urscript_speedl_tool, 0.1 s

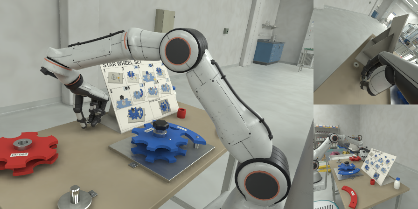R -234 412 894, -1 100 1, 59 -1 81, 16, tips 22 47 176, 34 87 178, 8 82 177, -14 58 81, -31 59 73. Base. Camera 447, 3 33 94, 100 -10 0

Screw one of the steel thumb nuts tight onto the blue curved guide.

speedl(in_tool([0.001, -0.054, -0.131, 0.01, 0.01, -0.26]), a=5)
rq_move(252)
set_thumb([0.000, 0.000, 0.000])
set_index([0.000, 0.000, 0.000])
set_middle([0.000, 0.000, 0.000])
set_ring([0.000, 0.000, 0.000])
set_little([0.000, 0.000, 0.000])
set_base([0.000, 0.000, 0.00])
